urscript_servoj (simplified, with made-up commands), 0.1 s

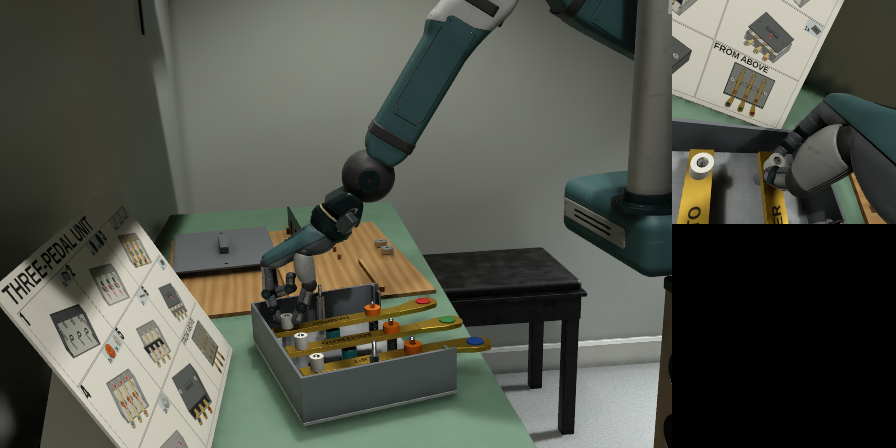R joints -83 48 100 -7 19, 116 625 844, -18 10 -98, 38 92 2, 5, tips 15 32 124, 16 58 126, 7 44 63. Torso joints 640. Base. Camera -911 671 1261, 96 -12 -27, -13 -99 -4
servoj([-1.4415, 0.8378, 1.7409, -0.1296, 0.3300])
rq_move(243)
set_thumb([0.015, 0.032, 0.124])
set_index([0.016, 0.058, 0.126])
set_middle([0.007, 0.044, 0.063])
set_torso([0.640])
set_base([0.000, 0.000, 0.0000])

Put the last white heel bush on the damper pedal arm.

servoj([-1.4408, 0.8423, 1.7395, -0.1325, 0.3297])
rq_move(255)
set_thumb([0.016, 0.042, 0.121])
set_index([0.017, 0.048, 0.122])
set_middle([0.007, 0.045, 0.063])
set_base([0.000, 0.000, 0.0002])
